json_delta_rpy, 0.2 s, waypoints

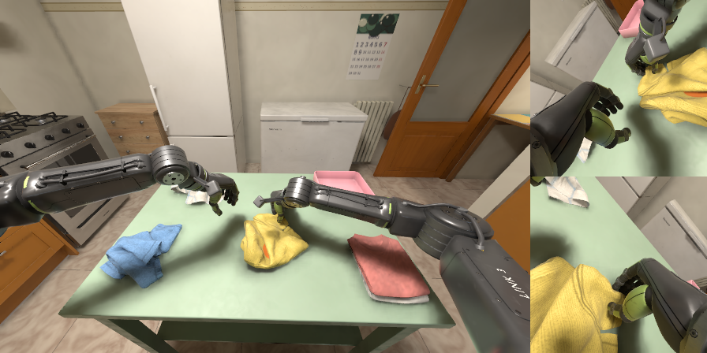R 553 -31 816, 1 0 -100, 96 28 1, 23, tips 15 26 125, 21 63 126, 4 63 126, -13 65 121, -27 68 109. L 489 131 921, 0 0 -100, -83 56 0, 36, tips 15 -21 124, 21 -73 125, 4 -72 125, -13 -73 122, -28 -75 109. Base. Camera 109 3 1308, 81 2 -58, 2 -100 0

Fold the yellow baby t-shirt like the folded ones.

{"right": {"position": {"x": 0.9, "y": -0.5, "z": -3.1}, "rotation": {"roll": 0.0, "pitch": 0.1, "yaw": 0.0}, "grip": 0.13, "thumb": {"thumb_x": 0.1, "thumb_y": 4.1, "thumb_z": -0.1}, "index": {"index_x": 0.0, "index_y": -6.0, "index_z": 0.0}, "middle": {"middle_x": 0.0, "middle_y": -6.0, "middle_z": 0.0}, "ring": {"ring_x": 0.0, "ring_y": -5.0, "ring_z": 0.0}, "little": {"little_x": 0.0, "little_y": -5.0, "little_z": 0.0}}, "left": {"position": {"x": 0.4, "y": 0.0, "z": -0.2}, "thumb": {"thumb_x": -0.1, "thumb_y": 0.2, "thumb_z": -0.1}, "index": {"index_x": 0.0, "index_y": 0.1, "index_z": 0.0}, "middle": {"middle_x": -0.1, "middle_y": -0.1, "middle_z": -0.5}, "ring": {"ring_x": 0.0, "ring_y": -0.1, "ring_z": 0.0}, "little": {"little_x": 0.1, "little_y": -0.1, "little_z": 0.0}}}
